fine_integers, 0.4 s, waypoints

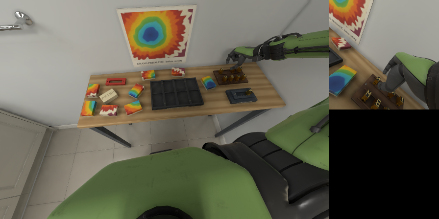R 545 -474 104, 14 9 -99, 98 15 15, 17, tips 16 25 124, 15 70 125, 7 44 74, -10 40 66. Base. Head -11 63. Camera 113 -12 541, 45 -9 -89, -19 -98 0
54458,-47352,10413,20009,23436,2472,1704,1555,2455,12409,1507,6956,12524,651,4361,7398,-982,4010,6570,0,0,0,-1904,10953

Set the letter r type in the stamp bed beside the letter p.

50703,-58928,7046,23311,21852,1120,1681,1568,2521,12413,1490,6939,12522,647,4373,7421,-986,4063,6560,-4,0,4,-1904,10953
